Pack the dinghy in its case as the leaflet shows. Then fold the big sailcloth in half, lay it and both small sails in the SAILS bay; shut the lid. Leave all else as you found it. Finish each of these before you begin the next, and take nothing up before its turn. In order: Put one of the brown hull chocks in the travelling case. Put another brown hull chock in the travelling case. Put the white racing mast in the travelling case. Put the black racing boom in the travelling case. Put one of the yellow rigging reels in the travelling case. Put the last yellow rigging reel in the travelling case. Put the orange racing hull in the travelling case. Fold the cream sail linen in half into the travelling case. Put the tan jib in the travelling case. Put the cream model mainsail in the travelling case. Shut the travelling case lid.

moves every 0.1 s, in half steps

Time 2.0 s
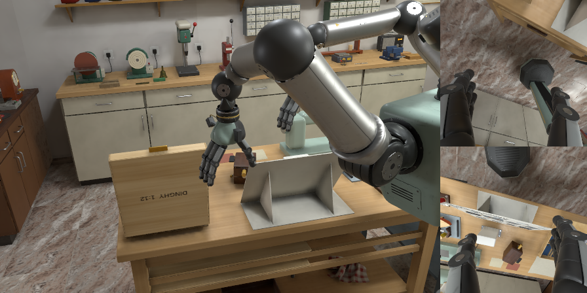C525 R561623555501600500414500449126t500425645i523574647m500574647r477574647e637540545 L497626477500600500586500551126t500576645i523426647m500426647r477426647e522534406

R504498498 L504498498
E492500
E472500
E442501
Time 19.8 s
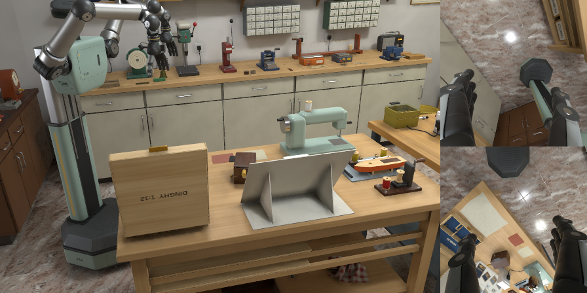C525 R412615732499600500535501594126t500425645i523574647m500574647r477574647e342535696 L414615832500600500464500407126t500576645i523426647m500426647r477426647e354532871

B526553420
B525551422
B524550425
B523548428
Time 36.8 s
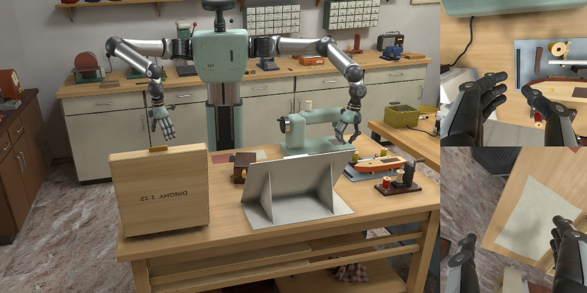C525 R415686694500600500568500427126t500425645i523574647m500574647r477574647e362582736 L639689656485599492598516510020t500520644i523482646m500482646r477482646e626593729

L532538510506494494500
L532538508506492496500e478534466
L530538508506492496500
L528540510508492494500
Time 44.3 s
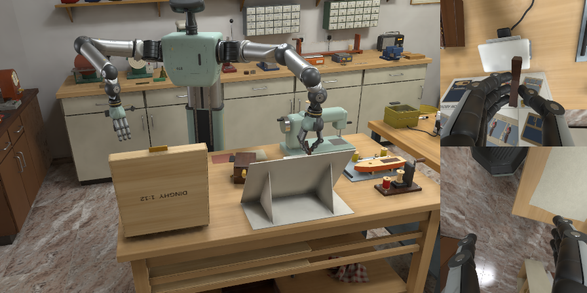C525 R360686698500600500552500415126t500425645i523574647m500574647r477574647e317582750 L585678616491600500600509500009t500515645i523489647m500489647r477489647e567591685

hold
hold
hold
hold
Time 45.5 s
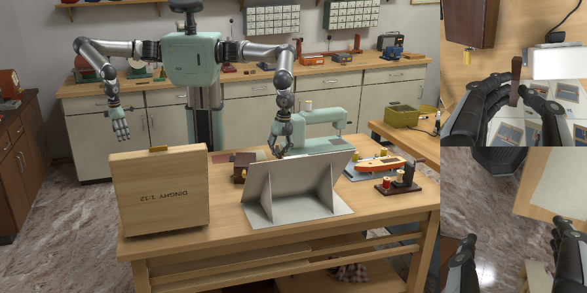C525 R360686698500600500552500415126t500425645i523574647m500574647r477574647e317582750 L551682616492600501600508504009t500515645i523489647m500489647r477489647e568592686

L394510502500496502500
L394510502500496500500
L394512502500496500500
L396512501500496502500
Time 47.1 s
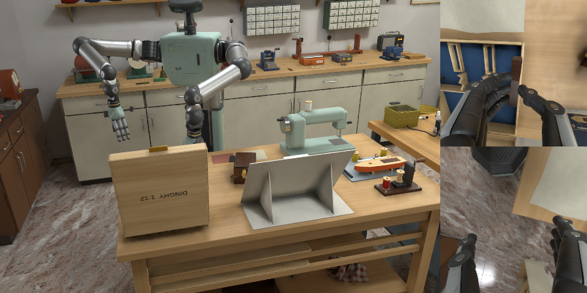C525 R359686698500600500552500415126t500425645i523574647m500574647r477574647e316582750 L458695614491600500598509516009t500515645i523489647m500489647r477489647e513601665

L402520502
L416534501500496502500
L433548502
L462560504498498500500
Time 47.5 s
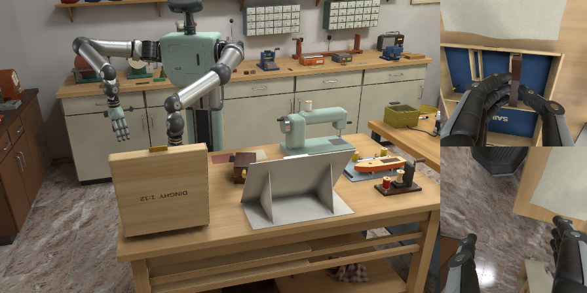C525 R359686698500600500552500415126t500425645i523574647m500574647r477574647e316582750 L440701614491600501598509519009t500515645i523489647m500489647r477489647e491608668

L486560503
L500538502
hold
hold
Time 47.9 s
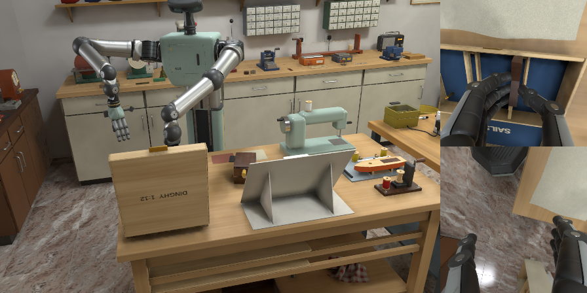C525 R359686698500600500552500415126t500425645i523574647m500574647r477574647e317582750 L436711614491600500598509519009t500515644i523489646m500489647r477489647e484613670

hold
L513510501489500498500
L520514498481500496500
L516508499485500497500
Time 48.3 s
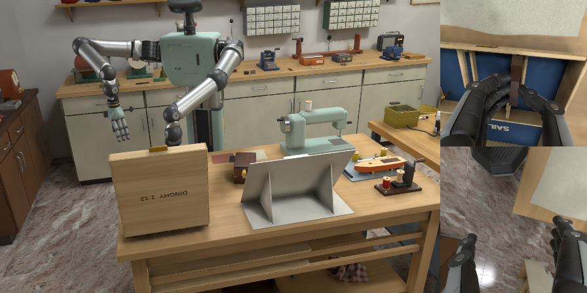C525 R359686698500600500552500415126t500425645i523574647m500574647r477574647e316582750 L438713613493599493598508519009t500515644i523489647m500489647r477489647e491614668

L506500501
L500506502
L501514504
L501518504
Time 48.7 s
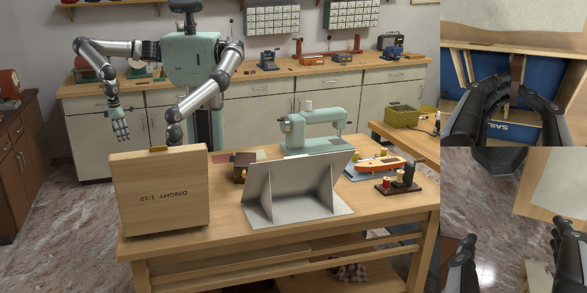C525 R359686698500600500552500415126t500425645i523574647m500574647r477574647e316582750 L439715613493599491598508518009t500515644i523489647m500489647r477489647e492615668

L502516502
L504508501
hold
hold
hold
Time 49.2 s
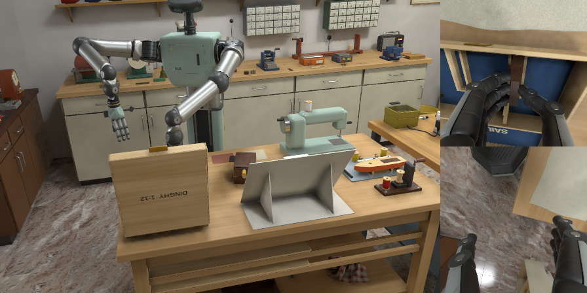C525 R359686698500600500552500415126t500425645i523574647m500574647r477574647e316582750 L439718613493599491598508518009t500515644i523489647m500489647r477489647e491616669

hold
L505498503
hold
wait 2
L505500503490498500500
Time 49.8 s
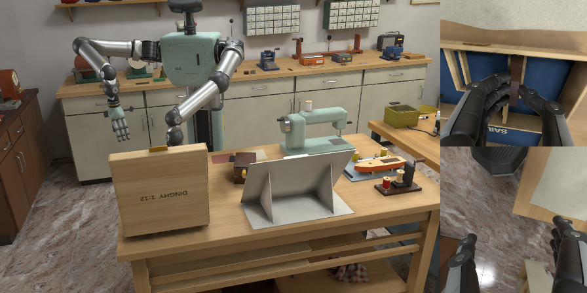C525 R359686698500600500552500415126t500425645i523574647m500574647r477574647e316582750 L439718613493599491598509518009t500515644i523489647m500489647r477489647e491616669

L505500505484498499500
L505500505487500499500
hold
hold
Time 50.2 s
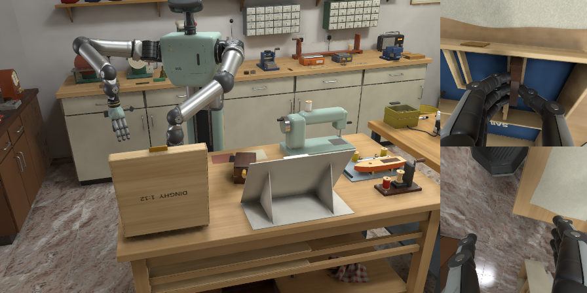C525 R359686698500600500552500415126t500425645i523574647m500574647r477574647e316582750 L439718613494598482598509518009t500515644i523489647m500489647r477489647e496616668

Lt500488495i500506498m500506498r500507497
Lt500496498i500502499m500502499r500502499
Lt500501500i500499500m500499500r500499500
hold
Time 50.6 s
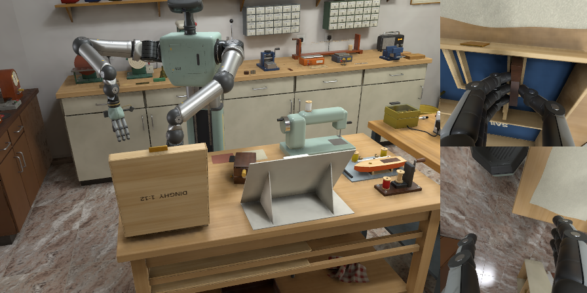C525 R359686698500600500552500415126t500425645i523574647m500574647r477574647e316582750 L439718613494598483598509518010t500516645i523489646m500488647r477488647e496616668

L502502502t500501500i500499500m500499500r500499500
Li500498501m500499500r500499500
Lt500503500i500496501m500497500r500497500
Lt500504500i500494501m500496500r500496500
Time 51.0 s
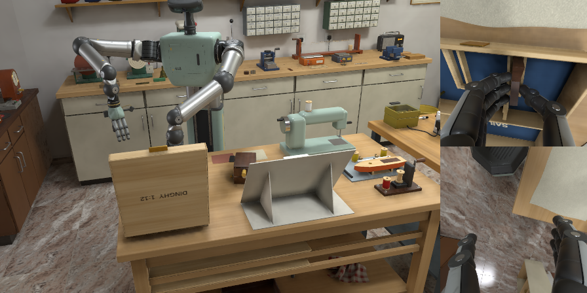C525 R359686698500600500552500415126t500425645i523574647m500574647r477574647e317582750 L439718613494598483598509518014t500518645i523488646m500487647r477487647e496616668

Li500493501
Lt500502500i500492501
L503496504t500499500
L503476504t500498500i500494502e499482496
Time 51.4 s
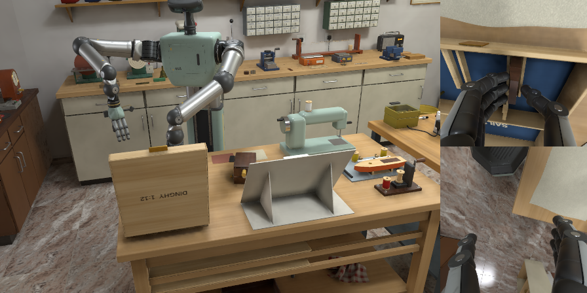C525 R359686698500600500552500415126t500425645i523574647m500574647r477574647e317582750 L439718613494598483598509518020t500521645i523482646m500483647r477483647e496616668

L502452502i500498501m500498500r500498500
L502440502t500499500i500501500
L502442502
L504440501
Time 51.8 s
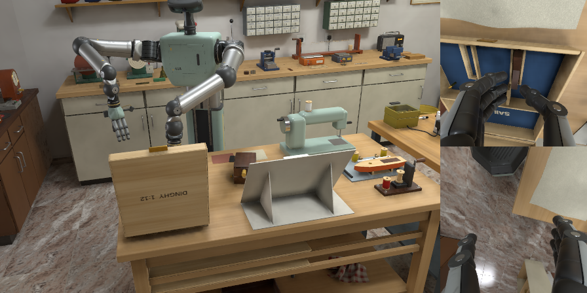C525 R359686698500600500552500415126t500425645i523574647m500574647r477574647e316582750 L439708613494598482598509518020t500520645i523480647m500482647r477482647e499609666

L502436502
L502428502t500501500
L502420502r500500499
L503418504e502452500
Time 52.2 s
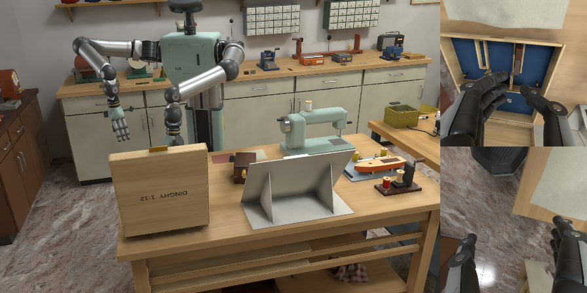C525 R359686698500600500552500415126t500425645i523574647m500574647r477574647e316582750 L439691613494598482598509518021t500520645i523481647m500482647r477481647e502600665

L503422504e500448500
L502452502e492468502
L502484502e492488502
L502500502
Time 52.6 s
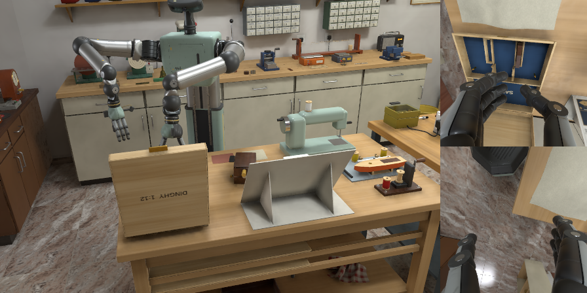C525 R359686698500600500552500415126t500425645i523574647m500574647r477574647e316582750 L439681613494598482598509518021t500520645i523481647m500482647r477482646e503592665

hold
hold
hold
L502520508502500500500t500497500i500504500m500504500r500503500
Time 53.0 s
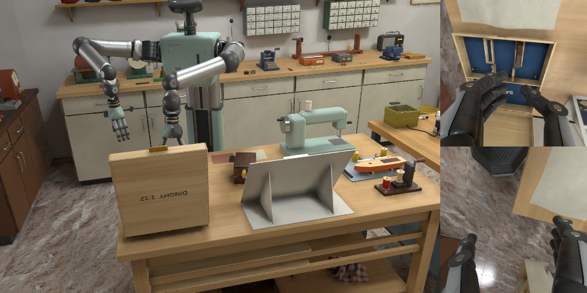C525 R359686698500600500552500415126t500425645i523574647m500574647r477574647e316582750 L439681613494598483598509518021t500520645i523481647m500482647r477482646e503592665

L501542512506500499500t500495500i500506500m500506500r500504500
L499550513510500498500
L499550513509500496500t500495500i500506500m500506500r500504500
L499550515507500496500t500495500i500506500m500506500r500504500
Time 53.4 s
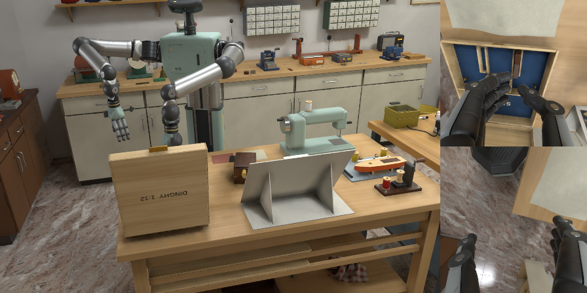C525 R359686698500600500552500415126t500425645i523574647m500574647r477574647e316582750 L438693616496599489598506519010t500515645i523488647m500488647r477486646e498598666

L501550514508500498500t500495500i500506500m500506500r500504500
L501548514508500498500t500495500i500506499m500506499r500504500
L499548515507500496500t500495500i500506499m500505499r500504500
L499550515509500496500t500495500i500504500r500504500
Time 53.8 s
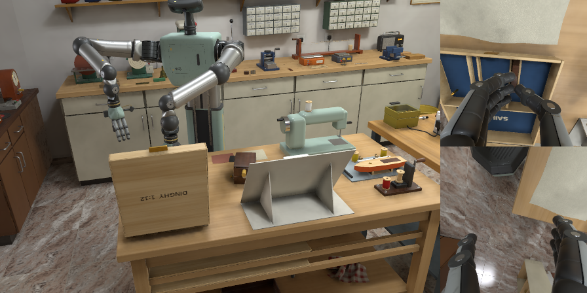C525 R359686698500600500552500415126t500425645i523574647m500574647r477574647e316582750 L438704618499600496598502519000t500510645i523495646m500494646r477490646e492605667

L499548513508498498500t500495500m500502500r500504500
L500540510506498499500r500505500
L504532507t500497499i500501500r500501500
L503522504t500496498i500502499m500504499r500501500
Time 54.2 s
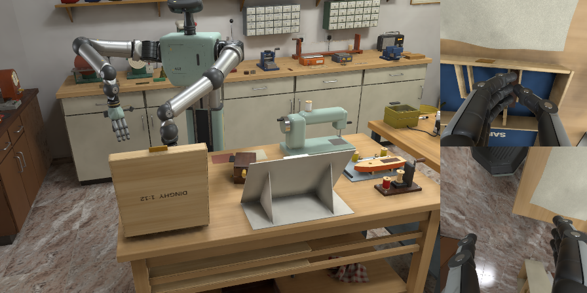C525 R359686698500600500552500415126t500425645i523574647m500574647r477574647e316582750 L437713620500600500598500520000t500508645i523497646m500493647r477494646e485612670

L504516501t500496498
L504516501t500496498
L506518501
hold
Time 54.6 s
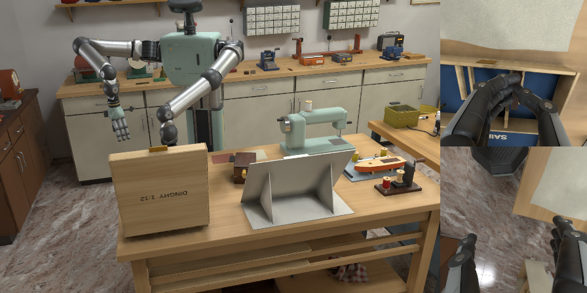C525 R359686699500600500552500415126t500425645i523574647m500574647r477574647e317582750 L436713619499600500598501520000t500507645i523502642m500493648r477494646e482614671

L511512502
L511498504
L511480504
L507466505
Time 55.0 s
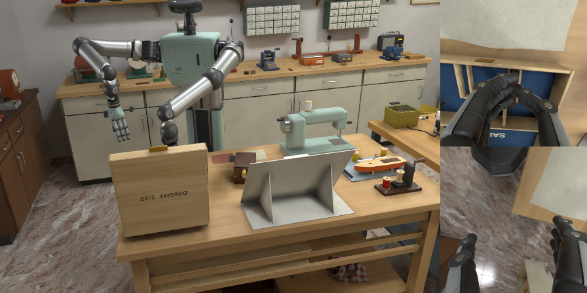C525 R359686698500600500552500415126t500425645i523574647m500574647r477574647e317582750 L437712620500600500598500520000t500507645i523499645m500493648r477494646e484613670

L501458506
L503472505
hold
hold
